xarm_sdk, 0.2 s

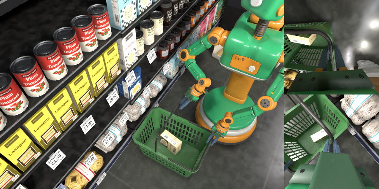R 279 -238 344, 34 -38 -86, -71 -70 3, 10. L 341 2 222, 28 -17 -95, -3 98 -18, 18. Camera 1073 68 1501, -50 -38 -78, -55 83 -4
right.set_servo_cartesian([278.5, -238.3, 344.1, 177.7, -30.6, -44.4])
right.set_gripper_position(108)
left.set_servo_cartesian([341.2, 2.2, 222.4, -169.1, 15.5, -175.2])
left.set_gripper_position(190)

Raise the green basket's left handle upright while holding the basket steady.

right.set_servo_cartesian([280.6, -230.9, 343.7, 174.8, -30.2, -37.9])
right.set_gripper_position(78)
left.set_servo_cartesian([340.9, 2.2, 222.4, -168.8, 15.5, -175.5])
left.set_gripper_position(147)
